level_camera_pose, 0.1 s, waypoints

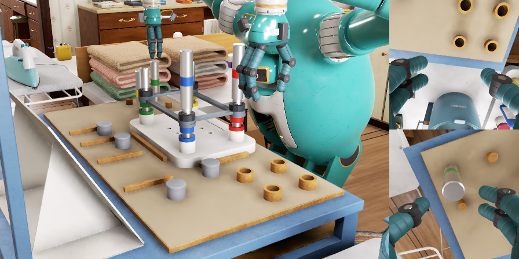R -141 333 1639, 1 100 -5, 28 -5 -96, 55, tips 0 -37 145, 12 35 146, -12 36 147. L 143 261 925, 1 100 0, 81 -1 58, 60, tips 0 39 145, 12 -38 147, -12 -38 147. Base. Camera 516, 0 35 94, 100 0 0
R465583660501600495528495404055t500500500i500500500m500500500 L536565481501600500581499558060t500500500i500500500m500500500 B500500500

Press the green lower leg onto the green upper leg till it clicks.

R465601660501600495529495405055 L536565481501600501582499558060i500499500
